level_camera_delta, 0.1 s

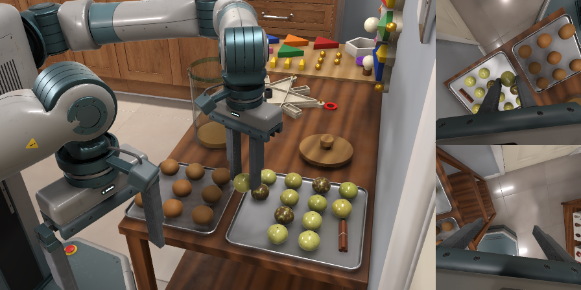R -160 470 401, 0 100 0, -67 0 -74, 128. L 28 523 653, 0 100 0, -75 0 66, 36. Base. Camera 636, -3 56 83, 100 5 0

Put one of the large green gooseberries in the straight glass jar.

R500500500500500500500 L489457561500525501498 B500500500
